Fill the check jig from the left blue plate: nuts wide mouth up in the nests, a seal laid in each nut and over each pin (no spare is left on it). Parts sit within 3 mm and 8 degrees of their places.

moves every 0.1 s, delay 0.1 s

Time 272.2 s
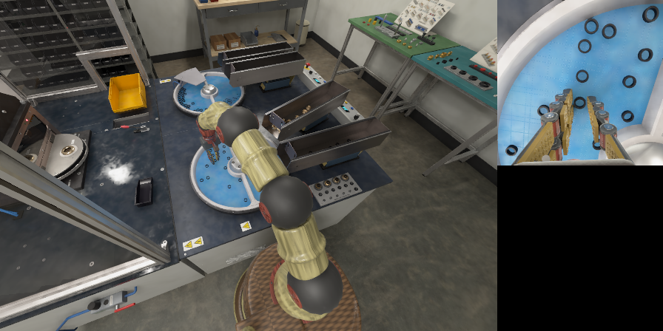C554 R449721419500600500586500552018e491591343

hold
R502491499
R503479498
R505472496
R509475492
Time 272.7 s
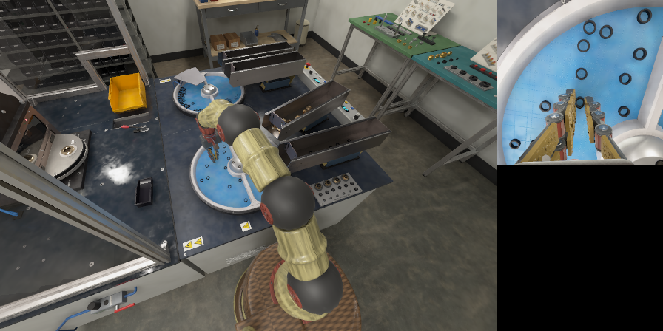C554 R449716418500600500586500552013e492588342

R510484491
R505492495
hold
hold
hold
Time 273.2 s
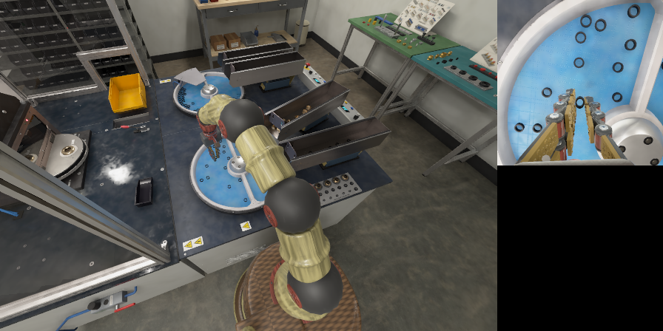C554 R451711416500600500586500552013e494582339

hold
hold
R503497498
R502497498
R501497499
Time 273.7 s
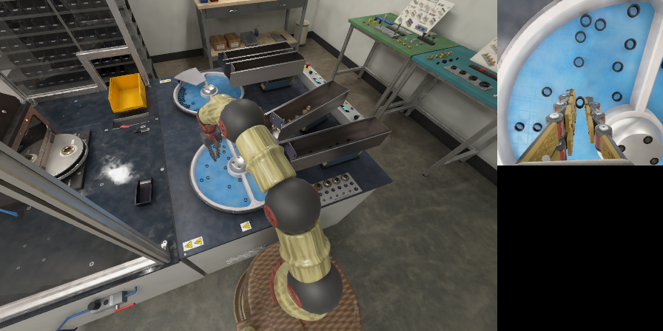C554 R452710416501600500586500552013e494582339

hold
hold
R504484497
R510473493
R523475482
R536488469500499500500
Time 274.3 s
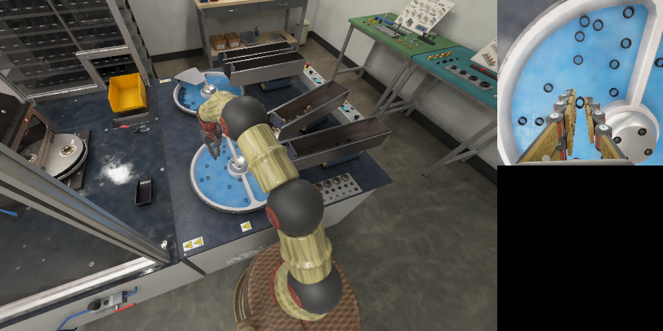C554 R454705415500600500586500552013e496577336

R541495465500498500500
R542498465499498500500
R542499465499498500500
R542499465499498500500
R542498465
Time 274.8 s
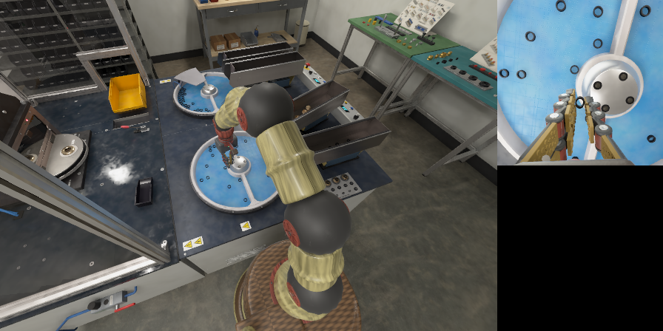C554 R474702397500600500584500554013e507563325

R542498465500498499500
R542498465
R542498465499498499500
R542498465
R542499465499498500500
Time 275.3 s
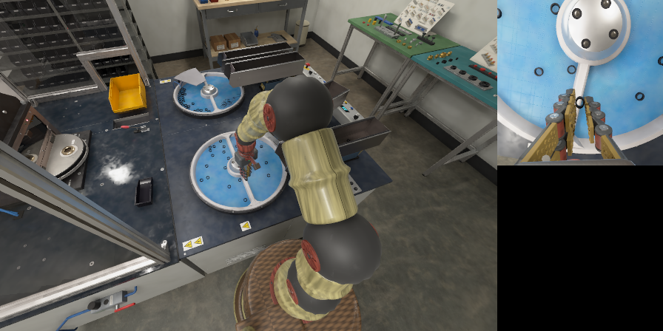C554 R496702379500600501582500557013e519553313

R543498467
R545499469499498499500
R547500473
R548501477499498499500
R550502482
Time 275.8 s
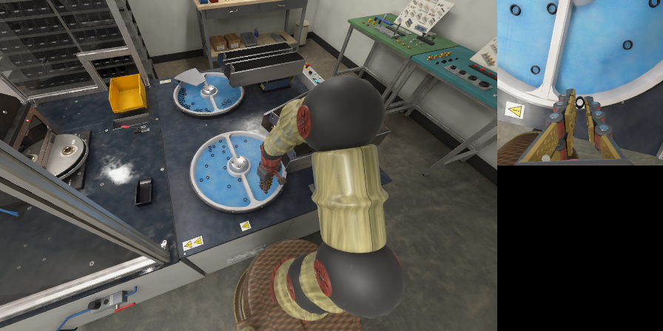C554 R519702362499600500580500560013e530547302

R552502487500498499500
R553503492500498499500
R554504496500498499500
R554505502
R554505507500498498500
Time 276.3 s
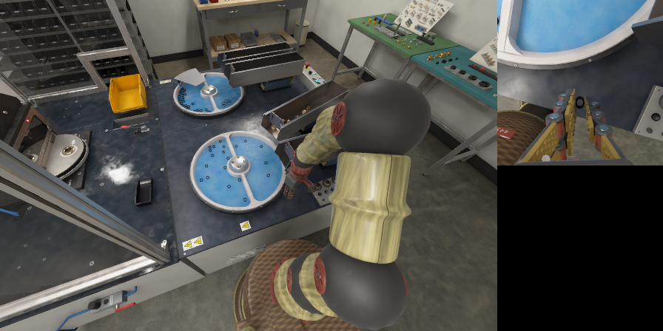C554 R547704355498600500578501563013e541546300

R553505509
R552506511500498498500
R552506511
R553506511500499499500
R553505512500498499500
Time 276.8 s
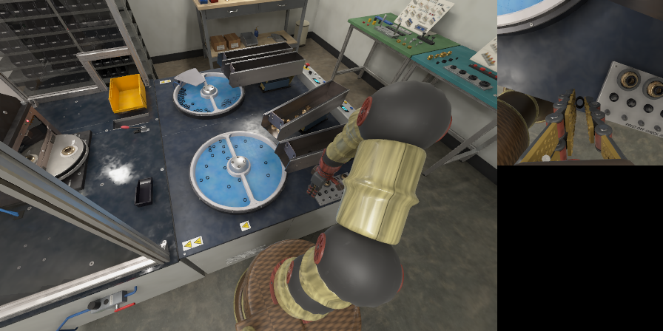C554 R576708359499600500576501565013e555551306

R553505512500498498500
R552505512
R552506511500499498500
R553505511500498499500
R553505512501498499500
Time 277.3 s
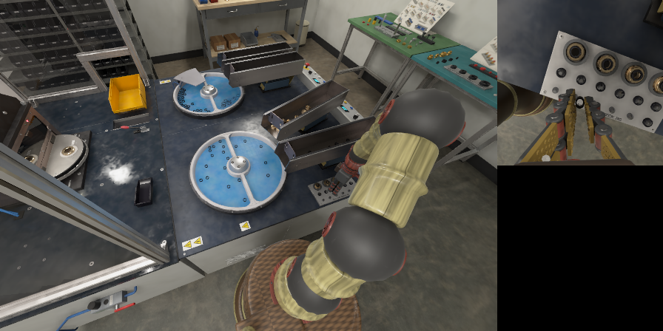C554 R604712365499600499574501567013e570559313

R550506511501498499500
R545507510
R528511506500499498500
R511514502
R500509500
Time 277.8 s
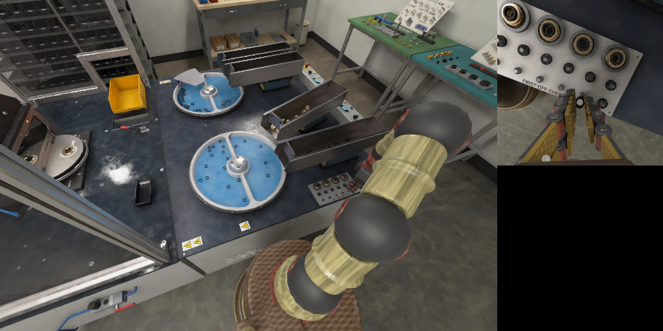C554 R627717370499600500572501569013e583569317

R499501500
hold
hold
hold
hold
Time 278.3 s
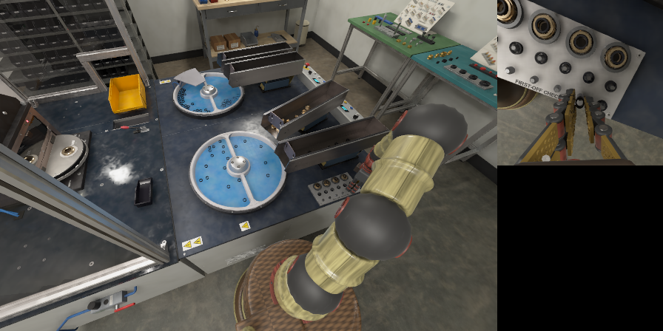C554 R628720370500600500572500570013e585570319

R498499500
R497499500
R498499499
hold
hold
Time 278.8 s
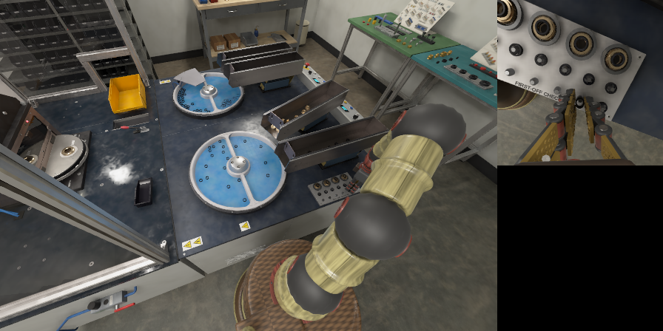C554 R628720371500600500572500570013e584570319

R500501498
R499504498
R499505499
R499505499500500500509
R499504499
hold
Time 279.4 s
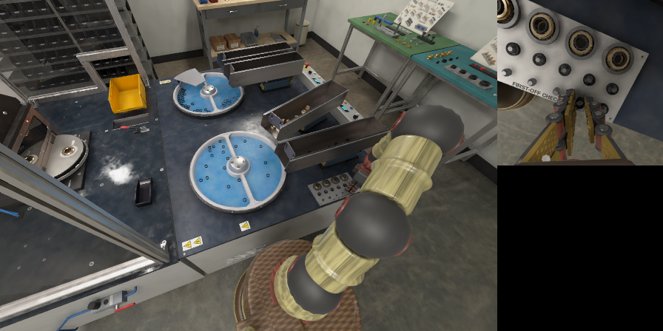C554 R628722371500600500572500570013e585572320

R499502498
hold
hold
hold
hold
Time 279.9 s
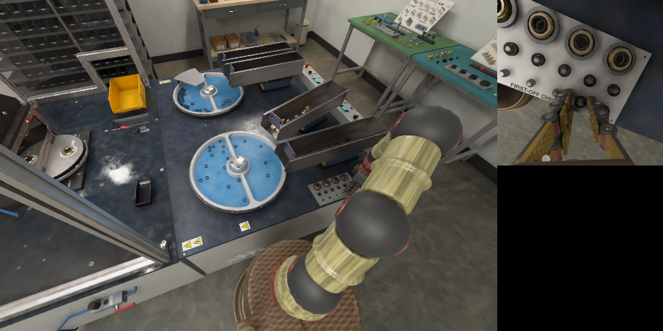C554 R628724370500600499572500570022e585573320

hold
hold
R499483499
R494469498501500500505
R477467494501501500500
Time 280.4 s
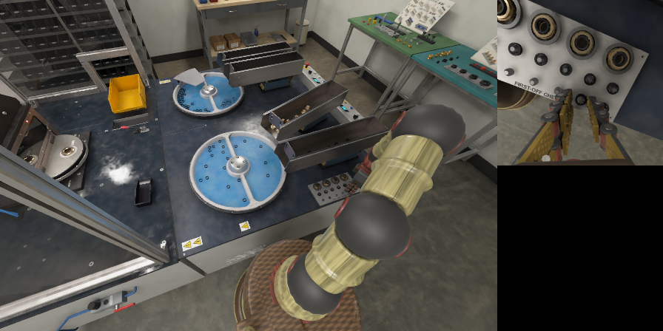C554 R627719370500600500572500570022e584571318

R459477489
R449485489499502500500
R446491488
R446493488500501501500
R446493487500502501500
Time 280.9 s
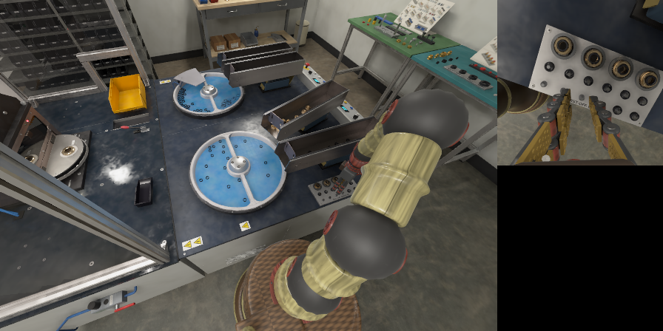C554 R604710366501600500574499568027e570558312

R446493487
R445493487500502501500
R445493487
R445493487500501501500
R446493488500502501500
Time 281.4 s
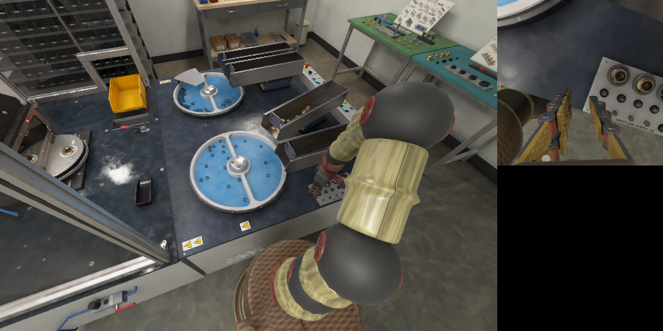C554 R574707360501600500576499565027e555551306

R446493488
R445494491500502502500
R444494495
R445495501499502501500
R446495507499502501500
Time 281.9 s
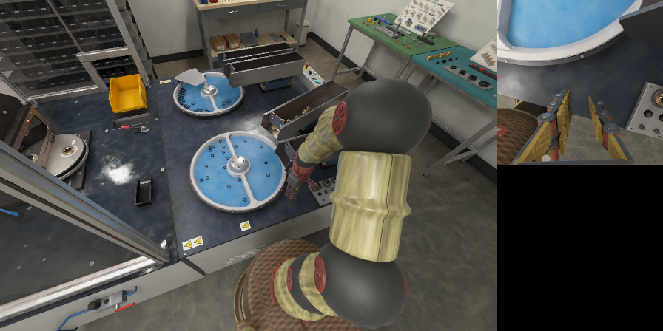C554 R545704356501600500578499563027e541546300

R447496515500502502500
R449497521500502502500
R452498528500502502500
R455499533500502502500
R459500538501502501500
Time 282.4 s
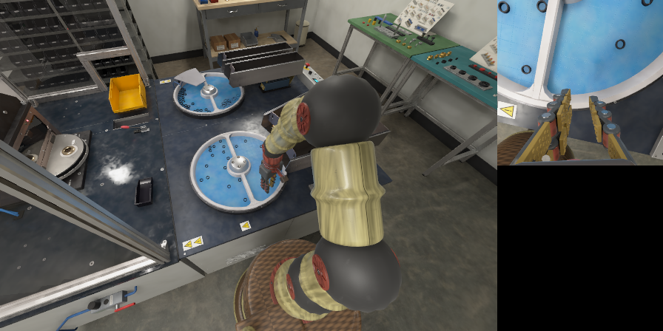C554 R517703367501600500580499560027e529548306

R463500541501502501500
R464500543
R465500544500502502500
R465500544
R466500543501502501500
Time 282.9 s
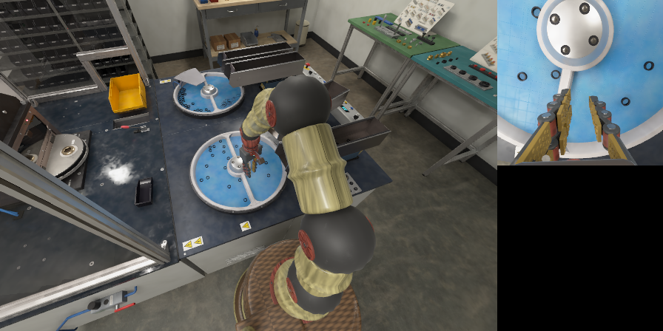C554 R497704389501600499582500557027e519556320

R466501542
R466500543501501501500
R465500543501502501500
R465500543
R466501542501502501500
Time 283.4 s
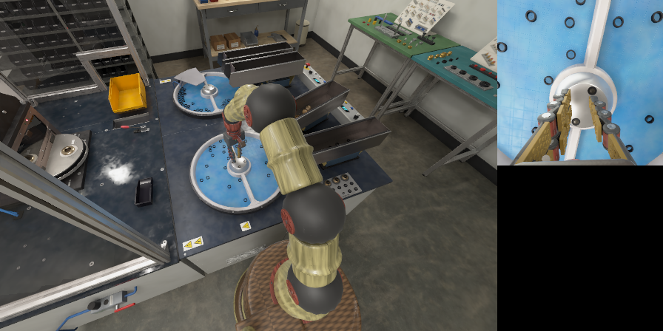C554 R478704413501600499584500554027e509569334

R467502542
R469508540502502500500
R472516535
R482523521501501501500
R494524509
